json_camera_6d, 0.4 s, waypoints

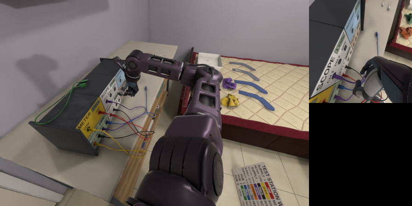R -156 -31 599, -57 80 19, 25 -5 97, 9, tips 15 25 90, 15 55 91, 5 36 62, -8 34 55, -18 33 49. Base. Head -65 44. Camera 1366, 0 -71 -70
{"arm": {"position": [-0.156, -0.031, 0.599], "rotation": [-0.783, -0.598, 0.173, 0.252, -0.050, 0.966], "gripper": 0.009, "thumb": [0.015, 0.025, 0.090], "index": [0.015, 0.055, 0.091], "middle": [0.005, 0.036, 0.062], "ring": [-0.008, 0.034, 0.055], "little": [-0.018, 0.033, 0.049]}, "base": [0.000, 0.000, 0.000], "head": [-1.135, 0.777]}

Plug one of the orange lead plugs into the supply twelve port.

{"arm": {"position": [-0.134, -0.029, 0.596], "rotation": [-0.784, -0.595, 0.175, 0.257, -0.054, 0.965], "gripper": 0.010, "thumb": [0.015, 0.023, 0.091], "index": [0.015, 0.056, 0.092], "middle": [0.005, 0.037, 0.062], "ring": [-0.008, 0.034, 0.055], "little": [-0.018, 0.033, 0.049]}, "base": [0.000, 0.000, 0.000], "head": [-1.134, 0.776]}
